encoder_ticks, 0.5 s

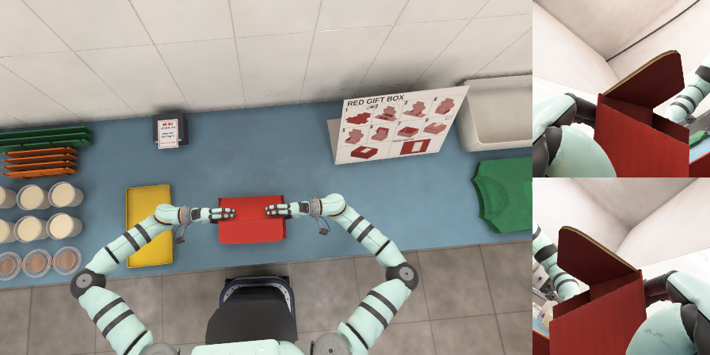R joints 69 69 -68 94 -6 60 62, 504 -104 943, -11 84 -53, 16 55 82, 81, tips 14 -6 103, 18 89 104, 3 90 105. L joints 80 67 -84 98 11 54 51, 500 67 943, -9 -84 -53, -17 54 -82, 81, tips 13 6 103, 18 -90 104, 3 -90 105. Torso joints 166. Base. Camera 405 -71 1990, 21 0 -98, -4 -100 0
2829,2828,1274,3123,1975,2729,2754,81,14,-6,103,18,89,104,3,90,105,2961,2815,1094,3164,2169,2660,2626,81,13,6,103,18,-90,104,3,-90,105,166,0,0,2048

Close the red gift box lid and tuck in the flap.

3014,2920,1134,3226,1751,2637,2940,81,13,-10,103,18,89,104,3,90,105,3185,2883,918,3267,1967,2511,2843,81,13,9,104,18,-89,105,3,-90,105,166,0,0,2048
